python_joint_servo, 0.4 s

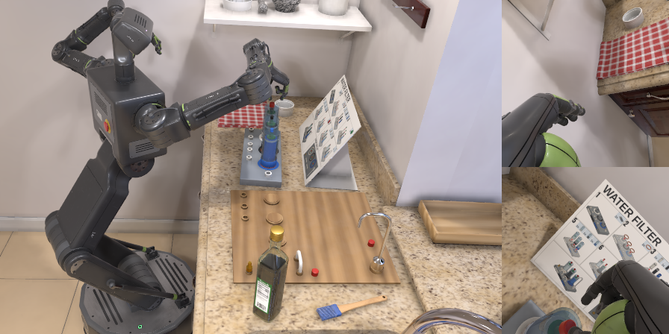R joints 117 24 -104 87 79 -86 86, 569 -108 212, -1 1 -100, 92 -40 -1, 17, tips 15 24 124, 15 70 125, 7 43 74, -10 39 65, -22 39 60. L joints 112 107 -62 131 103 -97 26, 260 405 250, 0 -1 -100, -100 0 0, 96, tips 15 12 123, 21 -106 124, 4 -106 125, -13 -107 122, -28 -104 102. Torso joints 421. Base. Camera -466 -1403 1022, 48 67 -57, 83 -55 7
right.servo_j([2.049, 0.414, -1.810, 1.524, 1.374, -1.494, 1.499])
right.gripper.move(0.017)
right.move_thumb(0.015, 0.024, 0.124)
right.move_index(0.015, 0.070, 0.125)
right.move_middle(0.007, 0.043, 0.074)
right.move_ring(-0.010, 0.039, 0.065)
right.move_little(-0.022, 0.039, 0.060)
left.servo_j([1.954, 1.873, -1.074, 2.289, 1.793, -1.698, 0.456])
left.gripper.move(0.096)
left.move_thumb(0.015, 0.012, 0.123)
left.move_index(0.021, -0.106, 0.124)
left.move_middle(0.004, -0.106, 0.125)
left.move_ring(-0.013, -0.107, 0.122)
left.move_little(-0.028, -0.104, 0.102)
torso.move(0.421)
base.move(0.000, 0.000, 0.000)

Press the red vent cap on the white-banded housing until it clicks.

right.servo_j([2.039, 0.409, -1.813, 1.494, 1.365, -1.486, 1.475])
right.gripper.move(0.018)
right.move_middle(0.007, 0.043, 0.073)
right.move_ring(-0.010, 0.040, 0.066)
right.move_little(-0.021, 0.039, 0.059)
